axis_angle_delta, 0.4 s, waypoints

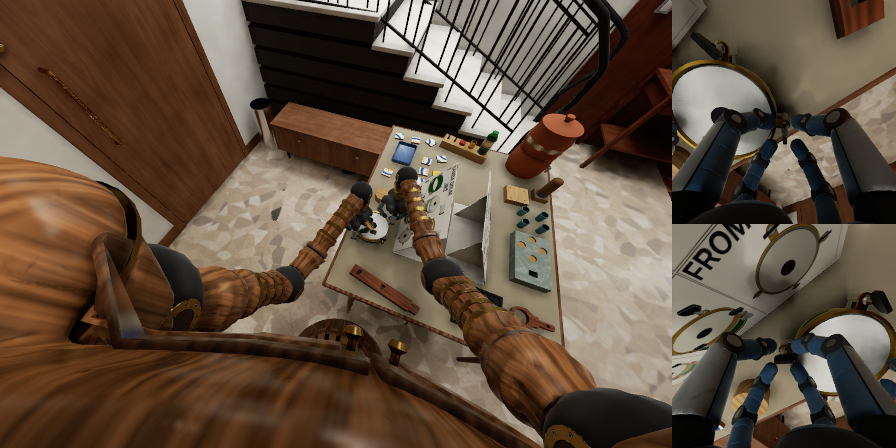R 749 -70 78, 0 0 -100, -6 100 0, 36, tips 0 -28 179, 28 0 179, 0 28 179, -28 0 179. L 627 81 79, 0 0 -100, -100 -6 0, 36, tips 0 28 178, 28 0 179, 0 -28 178, -28 0 178. Base. Camera 102 19 1018, 48 15 -86, 29 -96 0

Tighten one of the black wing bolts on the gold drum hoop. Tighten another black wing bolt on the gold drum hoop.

right position: 0.0 0.0 0.0; rotation: -0.05 0.07 1.00 0.2; gripper: 2.8; thumb: 0.0 0.4 0.0; index: -0.5 0.0 0.0; middle: 0.0 -0.5 0.0; ring: 0.5 0.0 0.0
left position: 0.0 0.1 0.0; rotation: 0.06 0.19 0.98 0.6; gripper: 2.9; thumb: 0.0 -0.4 0.0; index: -0.5 0.0 0.0; middle: 0.0 0.4 0.0; ring: 0.4 0.0 0.0
base: 0.0 0.0 0.0
